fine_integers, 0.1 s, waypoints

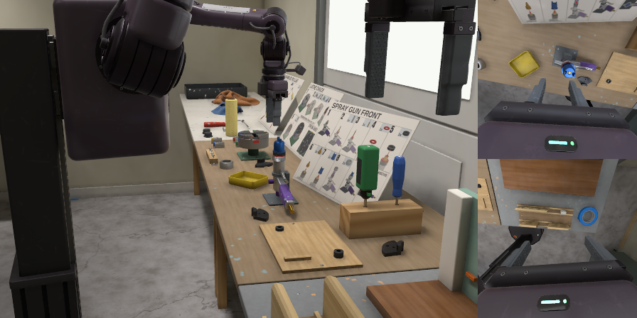R 301 -539 438, 0 1 -100, 0 -100 -1, 110. L 527 364 242, 0 1 -100, -4 -100 -1, 46. Base. Camera -31 -971 505, 31 92 -26, 95 -32 -1
30147,-53905,43804,-31305,19,-5,11000,52687,36353,24237,-31319,599,-20,4595,0,0,0

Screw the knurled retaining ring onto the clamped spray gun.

30475,-52715,44125,-31397,2,20,11000,52940,37446,23694,-31406,576,2,4595,2168,8871,1390
